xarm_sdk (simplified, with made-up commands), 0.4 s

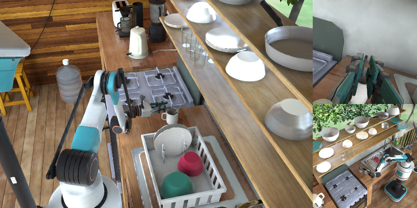R 640 -492 140, 13 -99 -8, -99 -13 3, 15. Camera -783 -115 1334, 76 -17 -62, -22 -98 0
arm.set_servo_cartesian([640.4, -492.3, 140.3, 158.7, -85.2, -61.4])
arm.set_gripper_position(106)

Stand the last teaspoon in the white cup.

arm.set_servo_cartesian([652.6, -447.6, 137.7, 155.2, -71.3, -49.0])
